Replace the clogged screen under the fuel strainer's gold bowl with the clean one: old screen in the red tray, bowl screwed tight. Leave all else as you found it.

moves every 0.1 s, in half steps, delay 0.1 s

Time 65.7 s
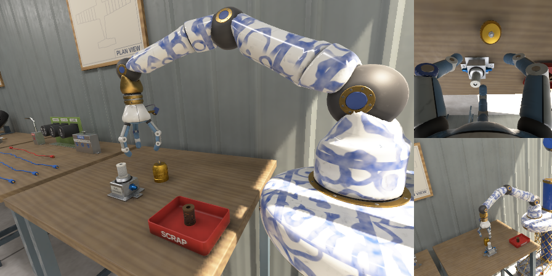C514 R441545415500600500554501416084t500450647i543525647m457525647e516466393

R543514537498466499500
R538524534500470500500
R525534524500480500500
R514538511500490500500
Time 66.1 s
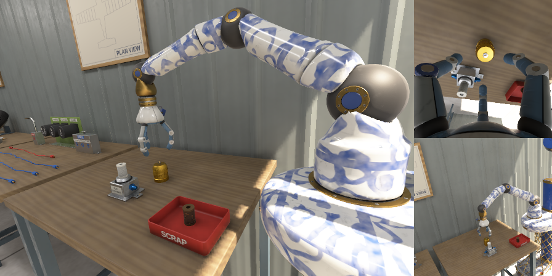C514 R450549423500600500572500431084t500450647i543525647m457525647e523465398

R505530503500496500500
R502518501
hold
R500502500
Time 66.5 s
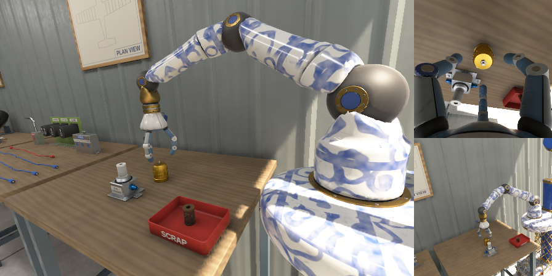C514 R451554424500600500574500433084t500450647i543525647m457525647e524467400

hold
hold
R501518498t500503500i498499500m502499500
R501538498t500505500i496498500m504497500
R501556498t500505500
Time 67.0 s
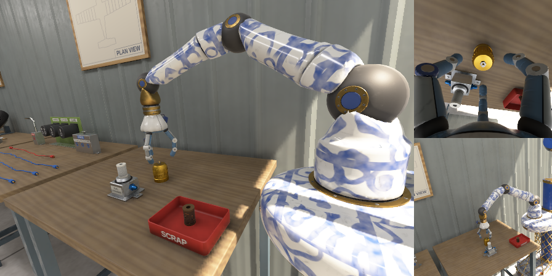C514 R451557424500600500574500433083t500451647i543525647m457525647e523468400

R501560498t500505500i496498500m504497500
R501550498t500505500i496497500m504498500
R500534500t500505500i496497500m505498500
R500514500t500505500i496497500m505498500
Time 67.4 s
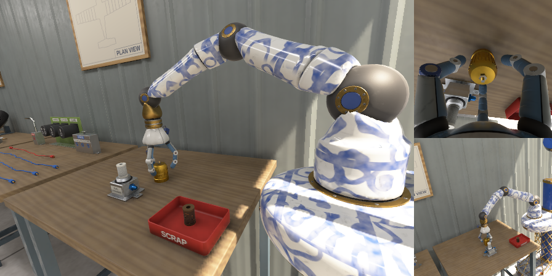C514 R451568424500600500574499433071t500458647i538522647m462522647e521472402

R500504500t500505500i495498500m505497500
Rt500505500i495498500m505497500
Rt500505500i495498500m505497500
Rt500505500i496497500m505497500
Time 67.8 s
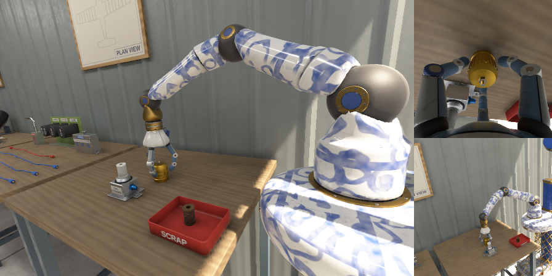C514 R451569424500600500574500433059t500464647i533519647m467519647e521473402

Rt500505500i496497500m505497500
Rt500506500i496497500m505497500
Rt500500499i495497500m501500500
Rt500507498i492495498m509494497
Rt500520492i476486489m525485488
R500498500t500532485i463479477m538478476
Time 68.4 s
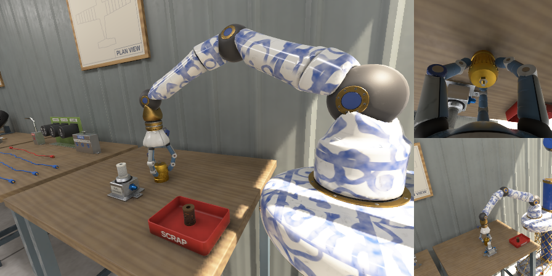C514 R451569424500600500574500433051t500467647i529516647m471517647e521473402

R500482500t500535482i460478473m541476472
R500462500
R502432501t500533483m539475473e518472495
R500408500
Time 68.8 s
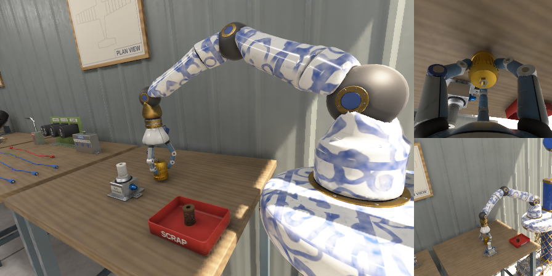C514 R451565423500600500574500432047t500470646i527516646m473517646e522471402

R495398497500498500500
R489404491500494500500
R475426479500488500500
R461446468500480500500
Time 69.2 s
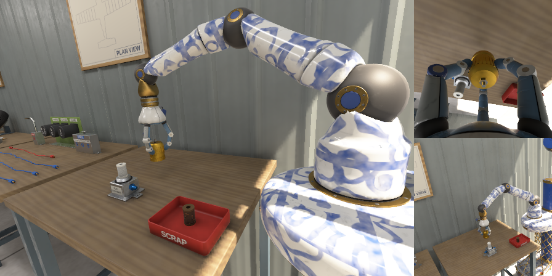C514 R450546423500600500575500434047t500470646i527516646m473517646e525464399

R445472452500472500500
R434486443500468500500
R429494440500466500500
R429498440500464500500
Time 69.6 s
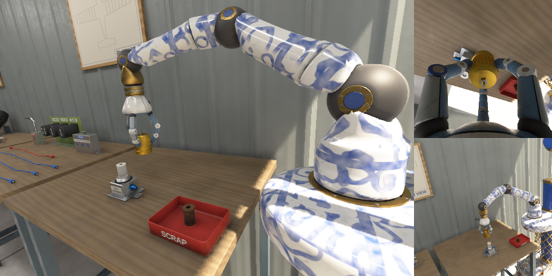C514 R440538414500600500586500448047t500470646i527516646m473517646e517466394

R443502448500470500500
R459506461500478500500
R475508479500488500500
R488512492
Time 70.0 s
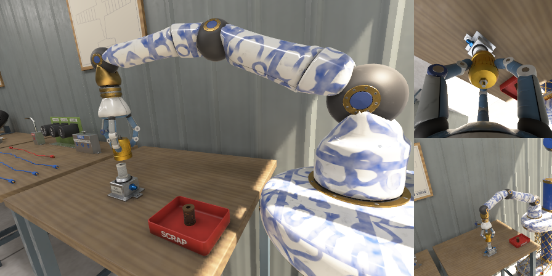C514 R427538403500600500595500468047t500470646i527516646m473517646e506474387

hold
hold
hold
hold
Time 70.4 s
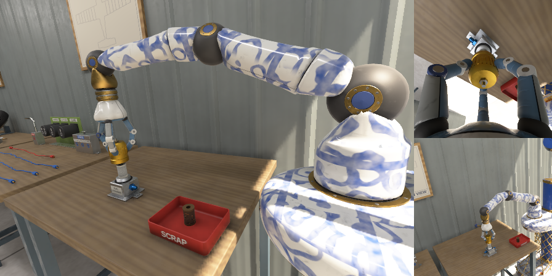C514 R426540402500600500595500470047t500470646i527516646m473517646e505476386

R503520499
R502540497
R501554498t500532484m539474472
R501552498
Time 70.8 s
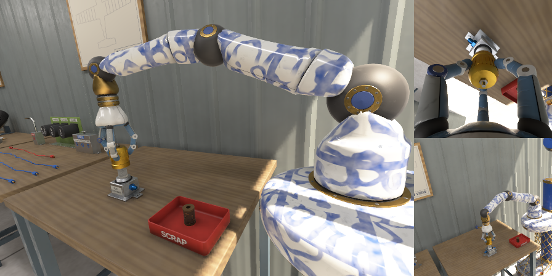C514 R426545402500600500595500470047t500470646i527516646m473517646e505476387

R501542498
R500528500
R500516500
R500512500
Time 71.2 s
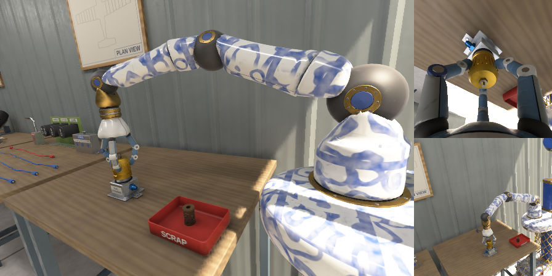C514 R426553402500600500595500470047t500470646i527516646m472516646e505479389

hold
hold
R503502499500526500500
R503502499500556500500
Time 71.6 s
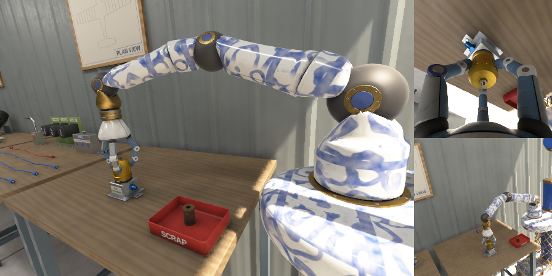C514 R426554402500600500595500468047t500469646i527516646m472516646e504480389

R503502499500584500500
R501502498501600498500
R503502499499608497500
R503502499499610497500e495498492
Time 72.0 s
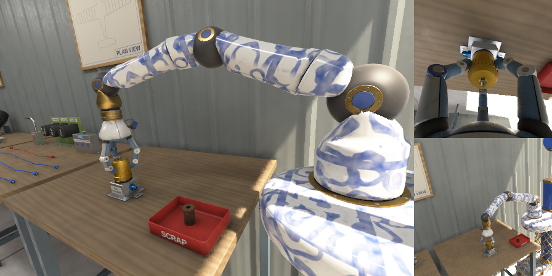C514 R426554402500600500559500419047t500469646i527516646m472516646e504477387

R503502499501610498500i463477475
R503502499501610498500
R503502499499610497500
R503502499498608499500
